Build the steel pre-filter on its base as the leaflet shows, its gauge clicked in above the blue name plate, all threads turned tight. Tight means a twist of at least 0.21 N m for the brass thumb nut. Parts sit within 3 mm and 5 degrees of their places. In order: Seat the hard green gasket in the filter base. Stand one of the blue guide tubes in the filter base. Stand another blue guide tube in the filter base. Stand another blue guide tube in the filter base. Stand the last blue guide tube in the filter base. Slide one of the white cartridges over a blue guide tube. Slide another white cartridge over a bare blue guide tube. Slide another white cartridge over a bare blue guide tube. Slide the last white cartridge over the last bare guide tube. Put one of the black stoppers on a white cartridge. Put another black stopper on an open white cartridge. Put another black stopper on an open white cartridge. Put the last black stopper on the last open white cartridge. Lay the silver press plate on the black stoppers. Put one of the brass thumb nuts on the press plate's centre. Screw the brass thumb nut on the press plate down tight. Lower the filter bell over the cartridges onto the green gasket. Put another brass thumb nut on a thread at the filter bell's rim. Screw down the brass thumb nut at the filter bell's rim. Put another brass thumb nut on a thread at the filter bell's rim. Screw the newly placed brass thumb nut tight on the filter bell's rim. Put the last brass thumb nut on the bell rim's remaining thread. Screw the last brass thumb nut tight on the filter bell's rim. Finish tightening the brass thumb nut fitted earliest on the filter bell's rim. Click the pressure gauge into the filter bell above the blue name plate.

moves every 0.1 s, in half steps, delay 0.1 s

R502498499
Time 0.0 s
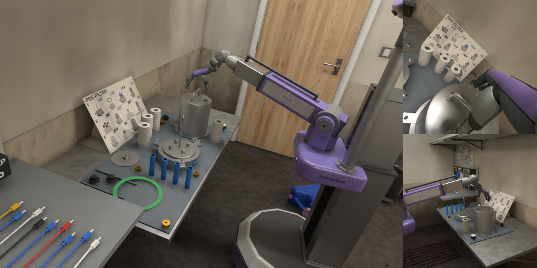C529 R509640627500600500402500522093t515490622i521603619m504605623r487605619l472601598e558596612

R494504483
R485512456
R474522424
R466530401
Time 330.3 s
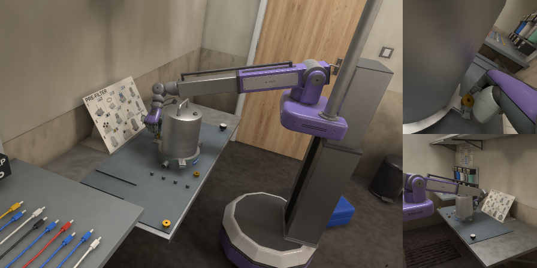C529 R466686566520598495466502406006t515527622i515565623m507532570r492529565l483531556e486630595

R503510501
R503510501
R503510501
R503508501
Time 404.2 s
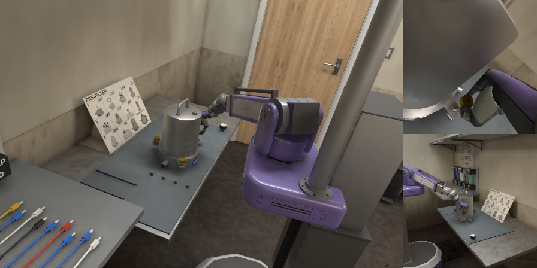C529 R518681579501600499418501557007t516526622i516563622m507533570r492529564l483531557e551620541

hold
hold
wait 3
R502502495
hold
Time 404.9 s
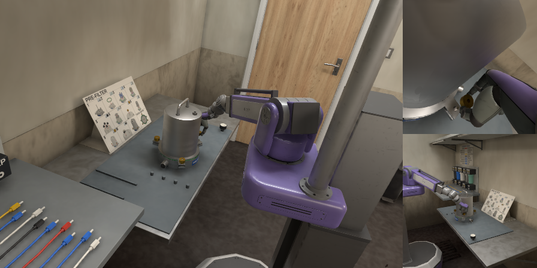C529 R518681579501600499418501557007t516526622i516563622m507533570r492529564l483531557e551622541

hold
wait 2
R503504497
R506506495
R507510492
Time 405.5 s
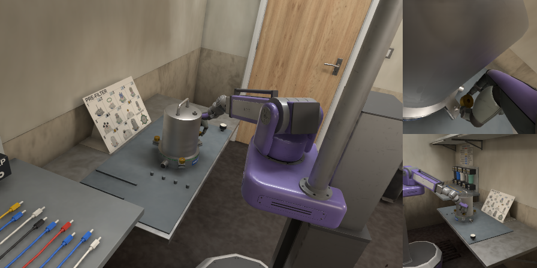C529 R518682578501600499418501557007t516526622i516563622m507533570r492529564l483531557e551622540

R507510492
R506510493
R506508495
R505510496
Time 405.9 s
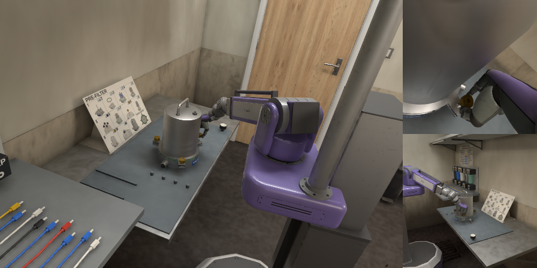C529 R519684577501600499418501557007t516526622i516563622m507533570r492529564l483531557e552623539

R503512497
R501512497
R501512497
R501512497
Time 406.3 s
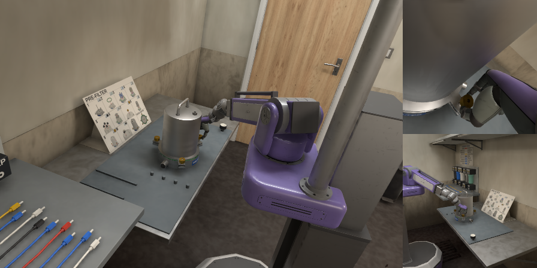C529 R520686577501600499418501557007t516526622i516563622m507533570r492529564l483531557e552625539

R501512497
R502512499
R502512499
R501512497
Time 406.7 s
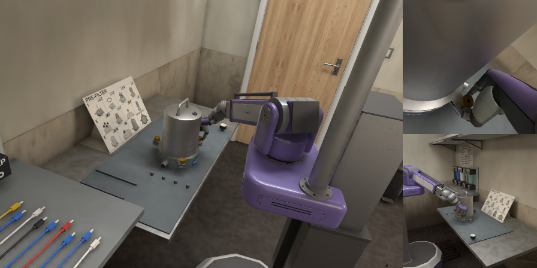C529 R520688577501600499418501557007t516526622i516563622m507533570r492529564l483531557e552627539

R501510497
hold
hold
R501500497
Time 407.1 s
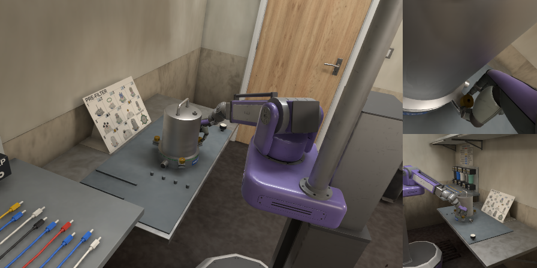C529 R520690577501600499418501557007t516526622i516563622m507533570r492529564l483531557e552629540

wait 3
Rt501513497i501490498r500500499
Rt500503500i500498500r500500499
Rt500499500i500501500r499500500
Rr499500500
R502502499t500499499r500500499
Ri500501500r500500499
Rt501497500i500504501
Rt500493500i499511500m500500505r500500503l500500505
Rt500492500i499512500m500501505r500499506
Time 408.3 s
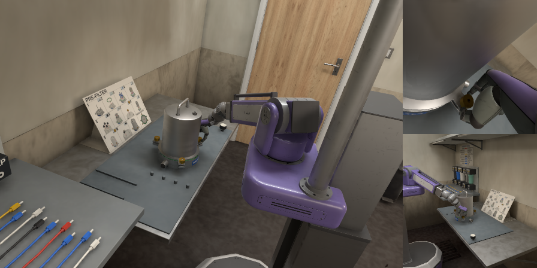C529 R520690577501600499418501557013t516522622i516567623m507533570r492529564l482531557e552629540

Rt500495500i500508500m500502511r500502509l500501509
Rt500499501m500501506l500501505
Rt500502501m500501504r500501504l501500506
Rt500502500m500501503r499501503l500500505
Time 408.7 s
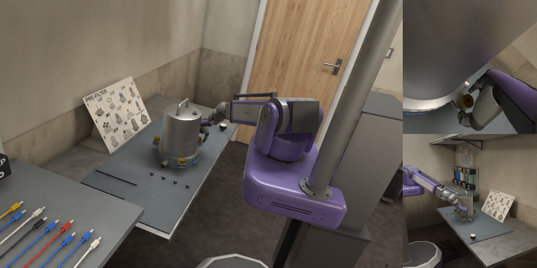C529 R520690577501600499418501557025t515516622i515577623m507534580r492530574l482531565e552629540

Rr499501503
Rm500501503r500501502l500502504
Rm500501503r500501501l500501502
Rm500501503
Rm499501503l500501501
hold
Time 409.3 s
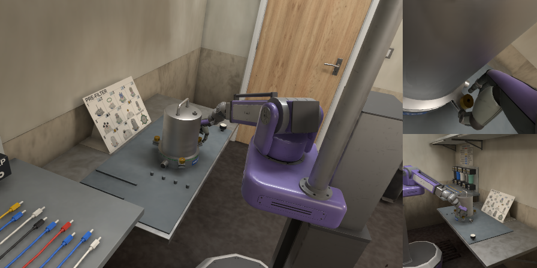C529 R520690577501600499418501557024t515518622i515577623m507536585r491532578l482532570e552629540

R501500497
R500500487497506503500
R501502473491514509500m500500501
R500502467487522510500
R500500471486524513500
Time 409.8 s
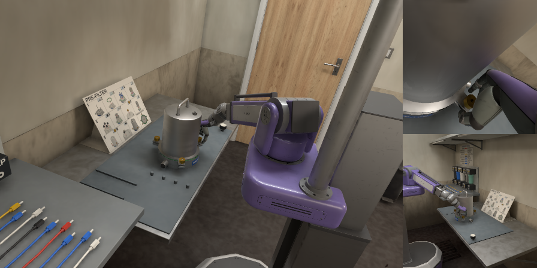C529 R519690574497600495422501562024t515518622i516577623m506536587r491532578l482533570e552629538

R498498481487524515500
R499498494485526516500
R505498502488520512500
R515500509494510507500
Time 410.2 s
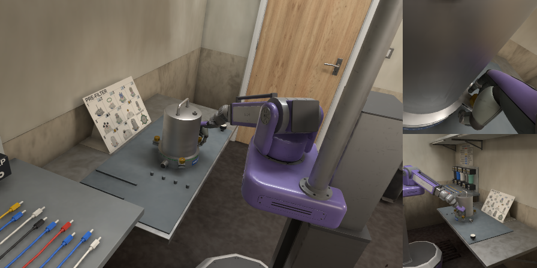C529 R519689571486598487433500575024t515518622i516577623m506536587r491532578l482533570e554629534

R522500510
R526502508
R532500507i499499500
R542502509
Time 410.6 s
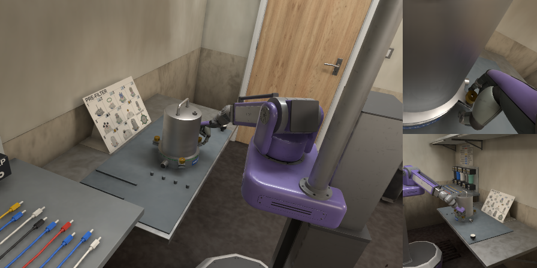C529 R522689573484598486435500576026t515518622i516582623m506536587r491532578l482533570e557630536

R545502497i498492500
R547500478i499488500
R530500469i501486500
R509500472i502487500
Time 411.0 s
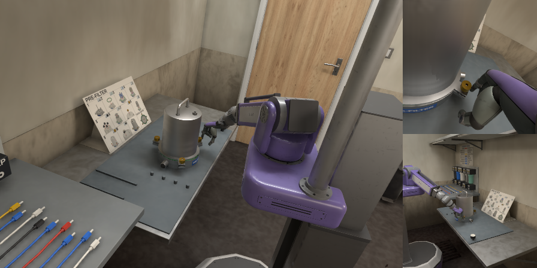C529 R530689572484598486435500576025t515518622i514580623m506536587r491532578l482533570e563630536

R486502480i501498500
R475502485i500503500
R467502486i500505500
R462500489
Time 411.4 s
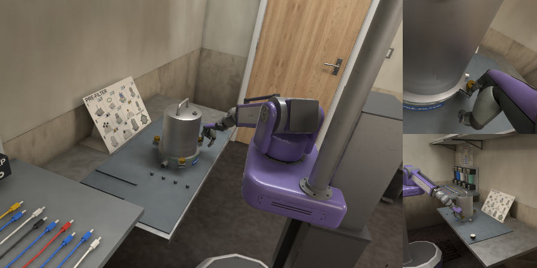C529 R528689568484598487435500576020t515518622i515571622m506536587r491532578l482533570e563629532

R457500502i500509501
R457502522i499511501
R474502530i499512500
R497500523i499509500
